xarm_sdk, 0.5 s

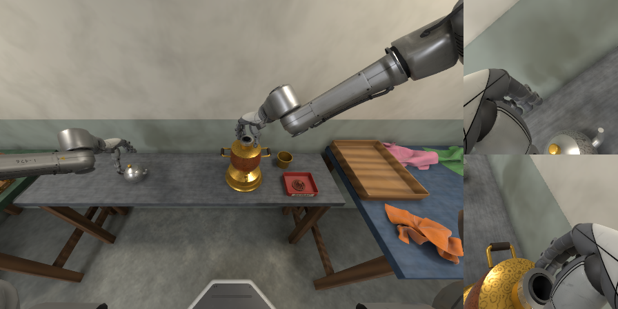R 634 -63 250, 0 -1 -100, 73 69 -1, 62, tips 12 11 134, 25 90 136, 7 90 136, -11 91 132. L 637 483 131, 0 0 -100, -100 3 0, 104, tips 9 10 133, 25 -111 135, 6 -113 135, -12 -113 132. Base. Head 0 46. Camera 136 0 684, 69 0 -72, 0 -100 0
right.set_servo_cartesian([634.1, -62.7, 250.3, -179.4, 0.5, 133.3])
right.set_gripper_position(511)
right.move_thumb(12.1, 11.4, 134.1)
right.move_index(24.6, 89.9, 135.8)
right.move_middle(6.8, 90.1, 135.7)
right.move_ring(-11.2, 90.8, 131.6)
left.set_servo_cartesian([637.0, 483.0, 131.3, -179.9, -0.1, -91.6])
left.set_gripper_position(850)
left.move_thumb(8.8, 9.8, 133.1)
left.move_index(25.3, -110.8, 135.4)
left.move_middle(6.5, -112.6, 135.4)
left.move_ring(-11.6, -113.3, 131.5)
base.move(0.0, 0.0, 0.0)
head.move(0.0, 45.8)

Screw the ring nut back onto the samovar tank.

right.set_servo_cartesian([637.1, -61.8, 253.2, -180.0, 0.1, 198.0])
right.set_gripper_position(510)
right.move_thumb(12.1, 11.2, 134.1)
right.move_index(24.6, 89.8, 135.8)
right.move_middle(6.8, 90.8, 135.8)
right.move_ring(-11.2, 91.2, 131.6)
left.set_servo_cartesian([637.1, 484.2, 130.4, -180.0, -0.1, -91.6])
left.move_thumb(8.6, 9.1, 133.2)
left.move_index(25.3, -112.2, 135.8)
left.move_middle(6.4, -112.9, 135.8)
left.move_ring(-11.5, -113.5, 131.5)
